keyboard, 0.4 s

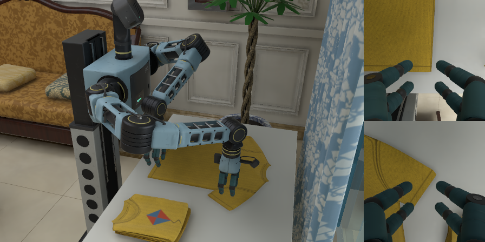R 158 782 984, 0 100 0, -29 0 -96, 33, tips 19 -25 131, 19 24 131, -19 24 131, -19 -24 131. L -96 782 1149, 0 100 0, -29 0 -96, 32, tips 19 24 131, 19 -24 131, -19 -24 131, -19 24 131. Base. Camera 1623, 0 47 88, 100 0 0

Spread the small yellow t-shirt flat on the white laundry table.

R> f6 w1 e1 x1 L> f5 w1 x1
